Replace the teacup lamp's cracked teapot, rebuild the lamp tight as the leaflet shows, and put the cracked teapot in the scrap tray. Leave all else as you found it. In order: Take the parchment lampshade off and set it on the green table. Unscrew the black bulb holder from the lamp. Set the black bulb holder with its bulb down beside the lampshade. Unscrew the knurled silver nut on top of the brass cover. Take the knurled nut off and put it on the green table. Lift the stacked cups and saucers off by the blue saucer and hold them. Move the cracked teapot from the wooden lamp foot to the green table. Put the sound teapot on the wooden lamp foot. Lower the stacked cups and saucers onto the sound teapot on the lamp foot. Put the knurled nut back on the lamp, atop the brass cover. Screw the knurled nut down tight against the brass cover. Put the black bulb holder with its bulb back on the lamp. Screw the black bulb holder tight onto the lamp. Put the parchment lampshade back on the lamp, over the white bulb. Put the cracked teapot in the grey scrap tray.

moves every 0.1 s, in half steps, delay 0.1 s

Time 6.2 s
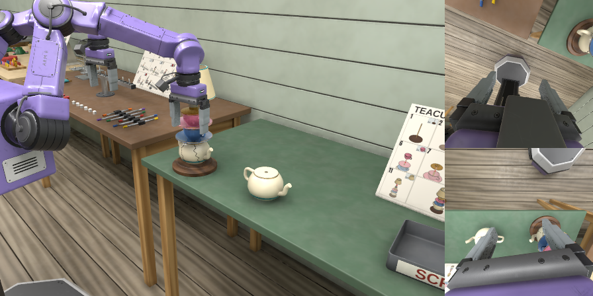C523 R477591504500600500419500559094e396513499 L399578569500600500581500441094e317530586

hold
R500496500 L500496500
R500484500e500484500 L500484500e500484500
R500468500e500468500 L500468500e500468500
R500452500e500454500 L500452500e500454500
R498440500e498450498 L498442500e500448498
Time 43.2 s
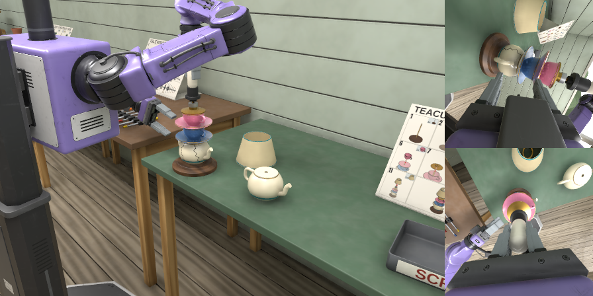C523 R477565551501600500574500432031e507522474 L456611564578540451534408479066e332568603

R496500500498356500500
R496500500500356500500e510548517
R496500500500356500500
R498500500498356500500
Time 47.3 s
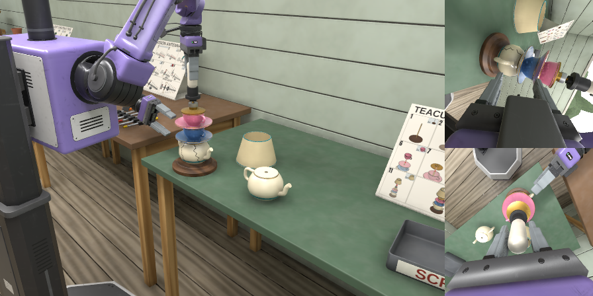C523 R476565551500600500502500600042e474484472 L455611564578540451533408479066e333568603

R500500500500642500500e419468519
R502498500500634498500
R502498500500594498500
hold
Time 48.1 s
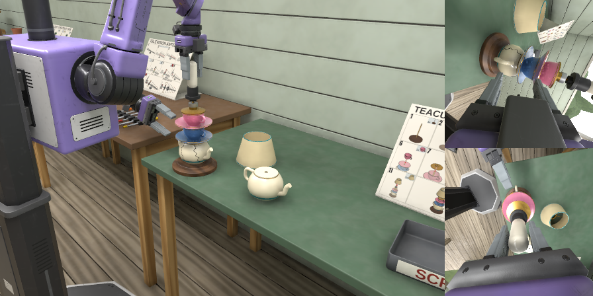C523 R476565551500600500570500572036e459478475 L456611564578540451534408479066e332568603

hold
hold
hold
R500500500500492502500e514504498
R498500500500450502500e539510491
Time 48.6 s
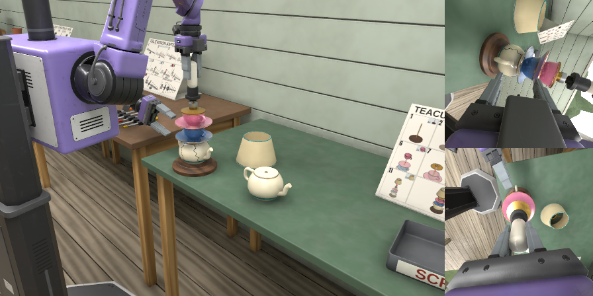C523 R476565551500600500569500572031e460479475 L455611564578540451533408479066e332568603

R498500500500402502500
R500500500500370502500e581528479
R500500500500358502500
R500500502500356502500e584542484
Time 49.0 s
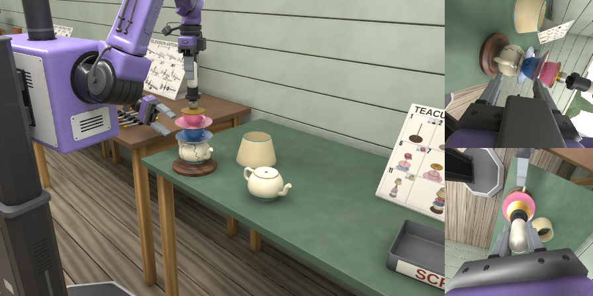C523 R476565551500600500507500600031e472483472 L456611564578540451534408479066e332568603

R500500502500356502500
R500500502500358502500e576550491
R500500502500358500500
R500500502500358500500e567554498
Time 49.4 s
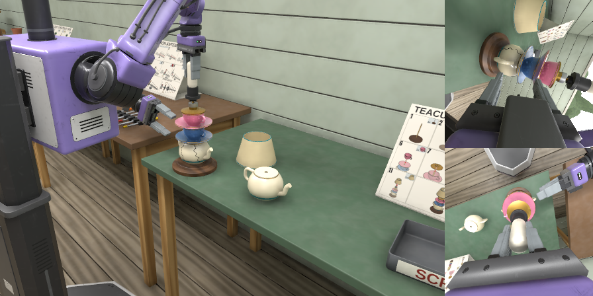C523 R476565551500600500426500567031e485491470 L456611564578540451534408479066e332568603

R500500504500356500500
R500500504500356500500e554556504
R498500504500356500500
R498500504500358500500e541554507
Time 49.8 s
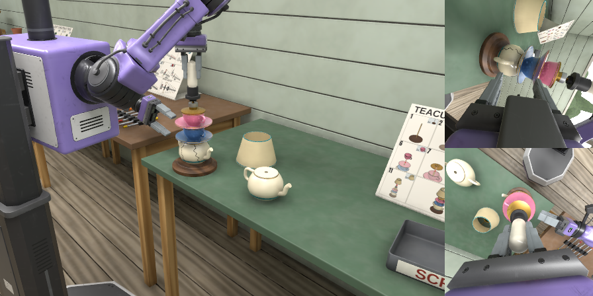C523 R477565551500600500401500484031e495500470 L456611564578540451534408479066e333568603

R498500504500358500500
R498500504500358500500e535552510
R498500504500356500500
R496500504500356500500e529550511
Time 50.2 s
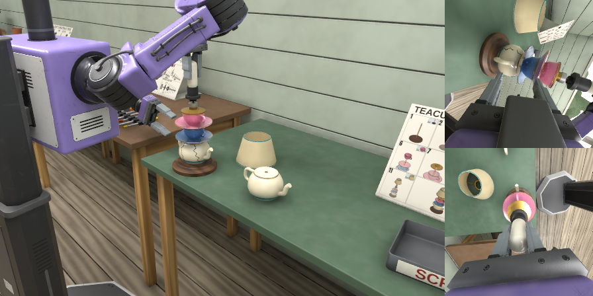C523 R477565551500600500450500413031e501509471 L456611564578540451534408479066e332568603

R496500504500356500500
R496500504500356500500e523550513
R496500502500356500500
R496500502500356500500
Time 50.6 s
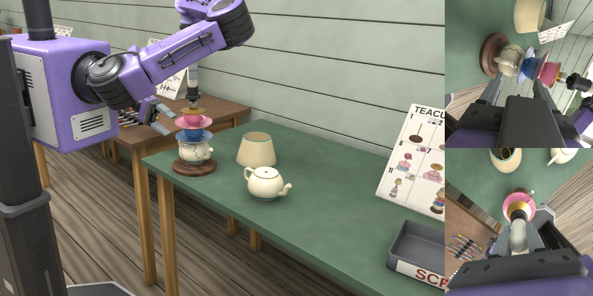C523 R477565551500600500547500412031e505518473 L456611564578540451534408479066e332568603

R496500502500356500500e516550514
R496500502500356500500
R496500502500356500500
R496500502500358500500e510548515
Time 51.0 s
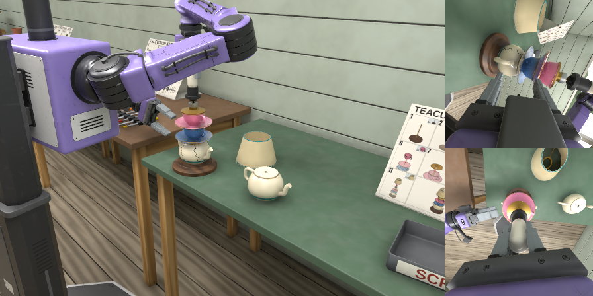C523 R477565551500600500596500471031e508526475 L456611564578540451534408479066e332568603

R498500500500358500500
R498500500500356500500
R498500500500364500500e504548521
R498500500500406500500
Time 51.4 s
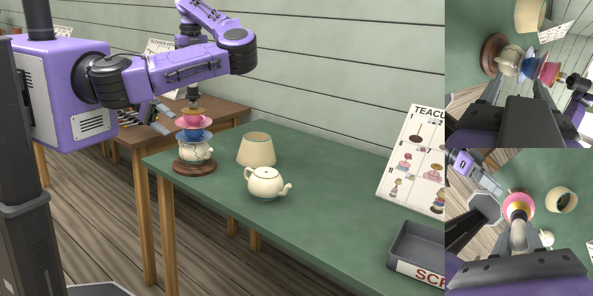C523 R476564551500600500583500556031e509534478 L455611564578540451534408479066e332568603

R500500502500454500500
hold
hold
hold
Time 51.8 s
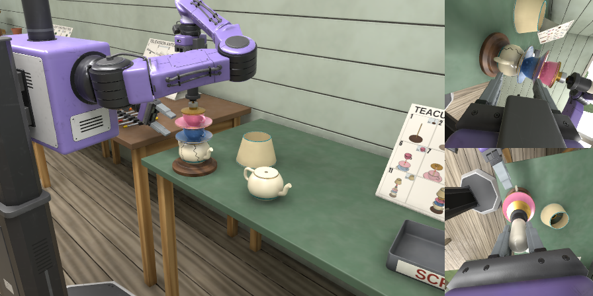C523 R476564551500600500570500571031e509537479 L455611564578540451533408479066e332568603

R500500500500500500511
hold
hold
hold
R498500500500508500500
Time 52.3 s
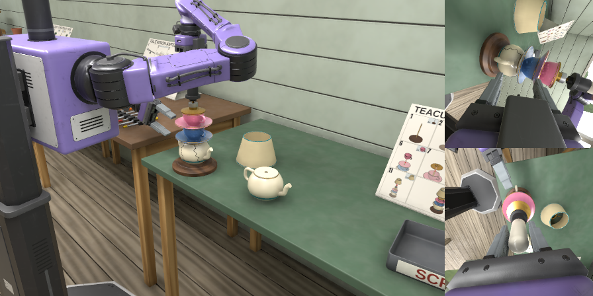C523 R476565551500600500570500571042e509537479 L455611564578540451534408479066e332568603

R498500500500550500500
R500500500500596500500
R500500500502630500500e496458483
R500498500502640500500
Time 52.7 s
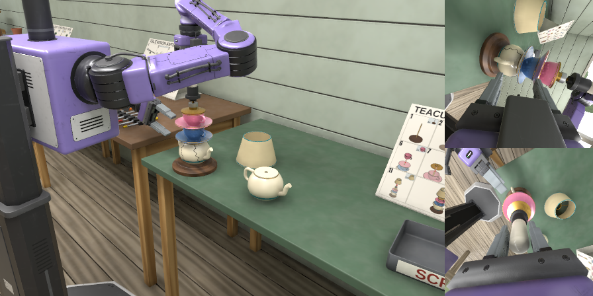C523 R476565551500600500595500531042e509531477 L455611564578540451533408479066e332568603

R500498500500642500500
R500498500500644500500e490454485
R500500500500644500500
R500500500500642500500
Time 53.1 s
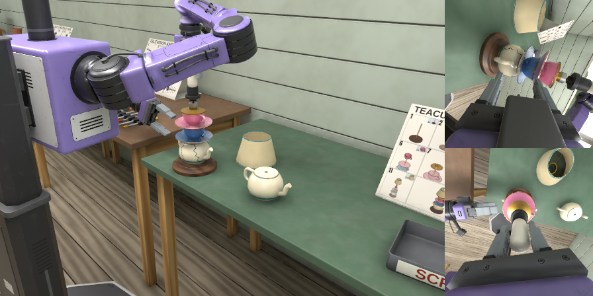C523 R476565551500600500583500445042e507523474 L456611564578540451533408479066e332568603

R500500500500642500500e485456488
R500498500500642500500
R500500500500644500500e483458490
R500498500500644500500
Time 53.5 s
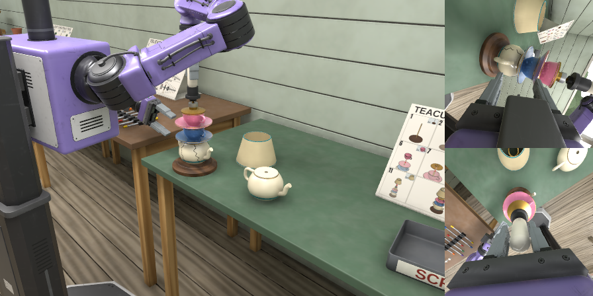C523 R476565551500600500509500400042e504515472 L456611564578540451534408479066e332568603

R500500498500642500500
R500498498500642498500e473454491
R500500500500642500500
R498498500500644500500
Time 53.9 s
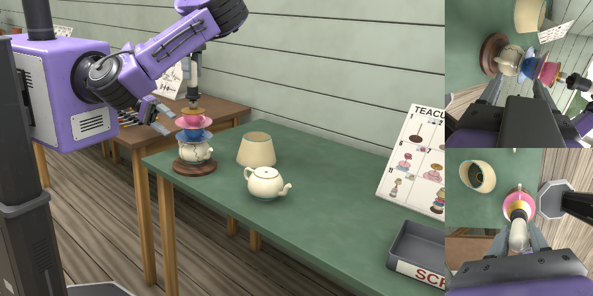C523 R476565551500600500428500431042e499506471 L455611564578540451533408479066e333568603

R500498500500644500500e462450496
R500498500500642500500
R500500500500642500500e458452497
R500500500500642500500
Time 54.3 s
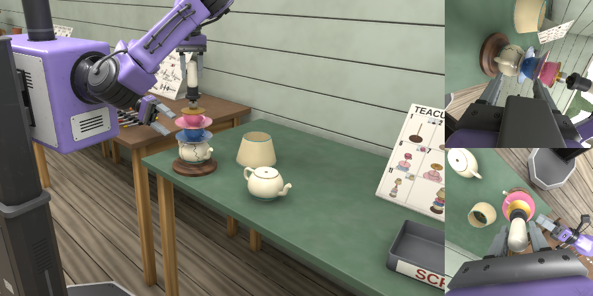C523 R476565551500600500401500514042e492497470 L455611564578540451533408479066e332568603

R500500500500642500500e445450502
R500500500500642500500
R500498500500644500500e437454505
R500498500500644500500
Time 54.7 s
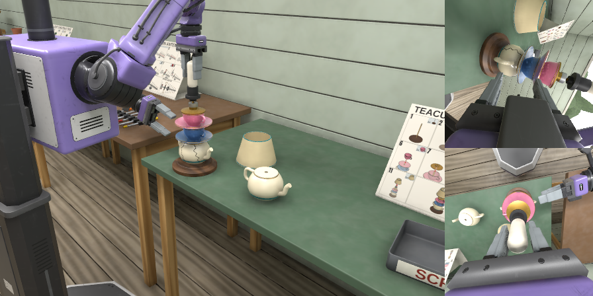C523 R476565551500600500449500586042e481488471 L456611564578540451533408479066e332568603

R500498500500642500500e428458510
R500500500500642498500
R500500500500642498500e419468517
R500500500500634500500
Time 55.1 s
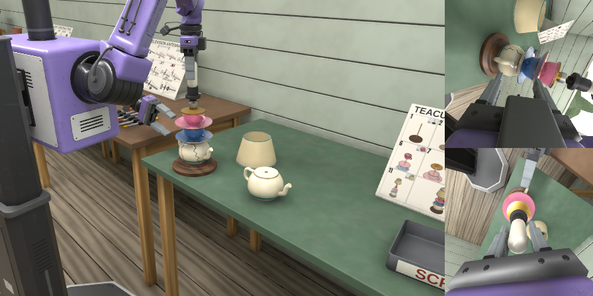C523 R476565551500600500535500594042e467481473 L456611564578540451533408479066e333568603

R500498500502592500500
R500498500500546500500
R500500498
hold
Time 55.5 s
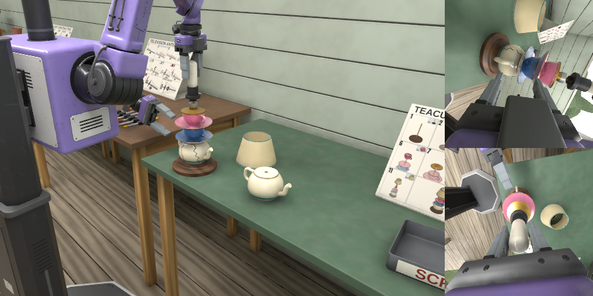C523 R476564551500600500570500571042e460479475 L455611564578540451533408479066e332568603

hold
R500500500500498500485
hold
hold
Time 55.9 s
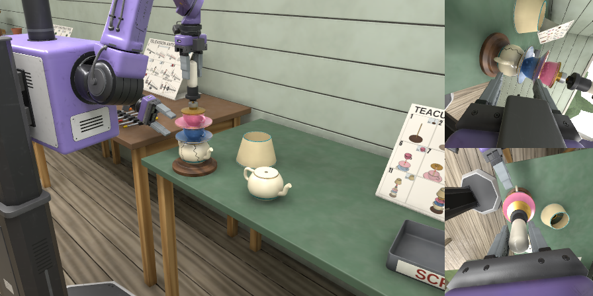C523 R476564551500600500570500572031e460479475 L455611564578540451533408479066e332568603

hold
R500500500500492500500
R500500500500450500500e533508490
R500500500500404500500
R500500500500370500500e581526479
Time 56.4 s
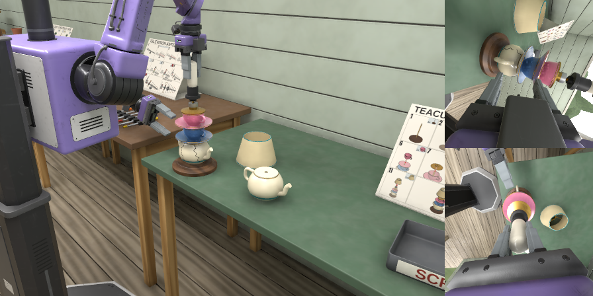C523 R476564551500600500556500583031e464480474 L455611564578540451533408479066e332568603

R500500500500360502500
R500500500500358502500
R500500502500358502500e578546487
R500500502500356502500
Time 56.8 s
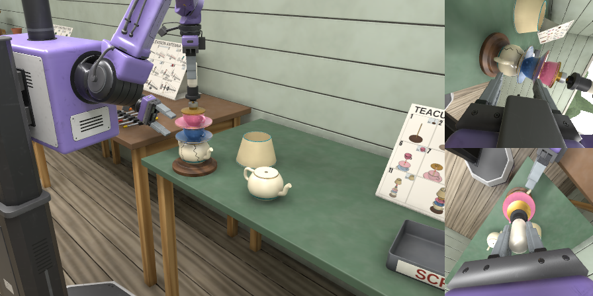C523 R476564551501600500473500596031e478486471 L456611564578540451534408479066e332568603

R500500502500356502500e573554495
R500500504500358502500
R500500504500358502500e558554501
R500500504498358502500
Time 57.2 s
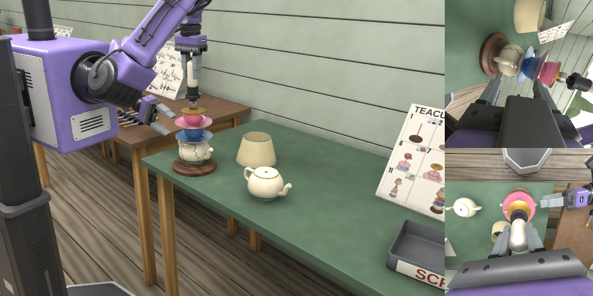C523 R476564551501600500408500539031e490495469 L456611564578540451534408479066e332568603

R498500504498356500500e548556506
R498500504500358500500
R498500504500358500500
R498500504500358500500e535552510
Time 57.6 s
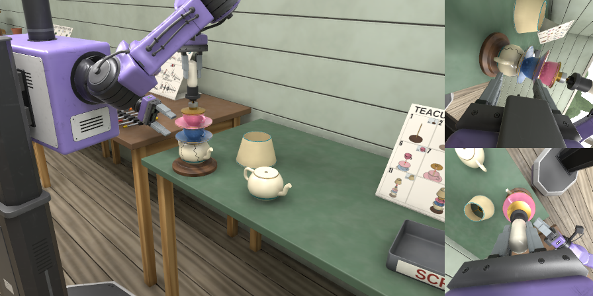C523 R477564551500600500412500453031e498505470 L456611564577540451534408479066e332568604

R496500504500356500500
R496500504500356502500
R496500504500356502500e525548513
R496500504500356500500
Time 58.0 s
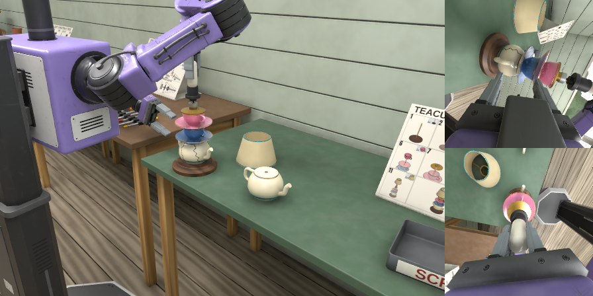C523 R477564551500600500482500402031e503513472 L456611564578540451534408479066e332568603

R496500502500356500500e520550514
R496500502500356500500
R496500502500356500500
R496500502500358500500e514550516
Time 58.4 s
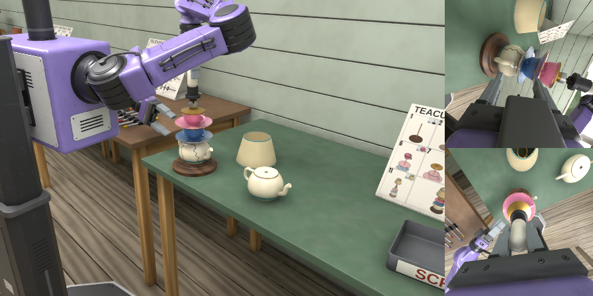C523 R477564551500600500566500425031e507522474 L456611564578540451534408479066e332568603

R496500500500358500500
R496498500498356500500
R496496500500356500500e508546515
R498494500500356500500
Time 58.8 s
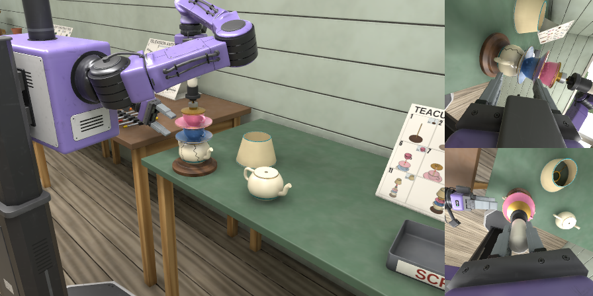C523 R476564551500600500600500504031e509530477 L456611564578540451534408479066e332568603

R498494500500366500500
R500496500498408500500e503530512
R500498500498454500500
hold
